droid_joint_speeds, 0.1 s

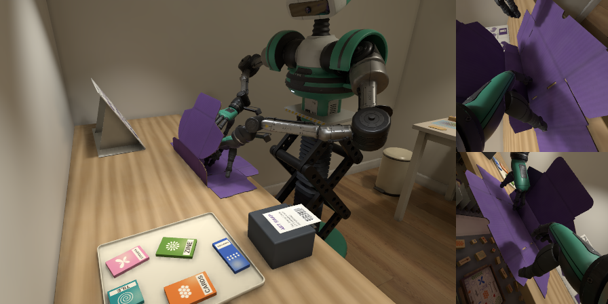R joints 7 77 -48 137 -21 -34 64, 388 -165 59, 49 3 -87, 70 59 41, 83, tips 15 -2 124, 21 96 125, 4 96 125, -12 97 122, -28 97 106. L joints 45 45 -63 106 48 -44 -31, 503 77 28, 46 10 -88, -21 98 0, 96, tips 15 12 123, 23 -105 125, 6 -107 125, -10 -40 66, -21 -39 59. Torso joints 294. Base. Camera 857 893 475, -40 -83 -39, -90 43 1

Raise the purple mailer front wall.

[0.00, 0.00, 0.00, -0.01, 0.00, 0.01, 0.00, 0.14, 0.000, 0.000, 0.000, 0.000, 0.000, 0.000, 0.000, 0.000, 0.000, 0.000, 0.000, 0.000, 0.000, 0.000, 0.000, 0.00, -0.16, -0.05, -0.23, -0.03, 0.08, -0.06, 0.00, 0.000, 0.000, 0.000, 0.000, 0.000, 0.000, 0.000, 0.000, 0.000, 0.000, 0.000, 0.000, 0.000, 0.000, 0.000, 0.000, 0.000, 0.000, 0.00]
